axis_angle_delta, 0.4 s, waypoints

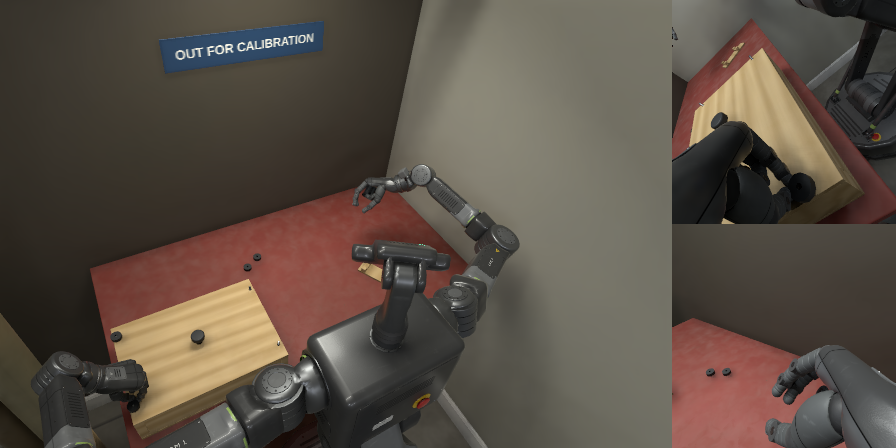R 523 -294 1092, -10 64 -76, 96 25 9, 22, tips 15 28 125, 24 66 125, 6 66 126, -10 41 66, -21 39 60. L 271 486 958, 2 0 -100, 0 100 0, 0, tips 9 -39 121, 17 -51 125, 6 -44 68, -9 -40 59, -21 -41 54. Base. Camera -318 369 2026, 59 -41 -69, -49 -87 9

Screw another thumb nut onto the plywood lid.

right position: -0.1 0.0 0.0; rotation: -0.63 0.19 -0.75 0.3; gripper: 2.2; thumb: 0.0 0.0 -0.1; index: 0.0 0.1 0.0; middle: 0.0 0.0 -0.1; ring: 0.0 0.0 -0.1; little: 0.1 0.0 -0.1
left position: 0.0 0.0 -0.2; rotation: 0.86 0.27 0.44 0.3; thumb: 0.8 -1.8 -0.6; index: 0.5 2.7 -1.3; middle: 0.0 0.0 -0.5; ring: -0.1 -0.1 -0.2; little: 0.0 -0.1 -0.3
base: 0.0 0.0 0.0
